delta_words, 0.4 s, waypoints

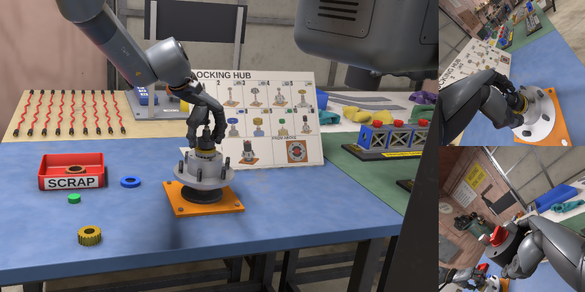R 377 160 1030, -95 26 -15, -16 0 99, 76, tips 10 1 123, 28 93 125, 6 95 125, -17 96 121. L -6 346 928, 0 100 0, -73 -1 -69, 55, tips 17 -11 123, 27 -82 125, 6 -83 125, -13 -40 67. Base. Camera 505, 3 36 93, 100 -8 0

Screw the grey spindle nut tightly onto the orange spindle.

R right 1 up 2 close 15t509542496i499475499m499487499r501495500 L right 6 up 2 ccw 28 open 1t500500500i500500500m500499500r500500500 B500500500
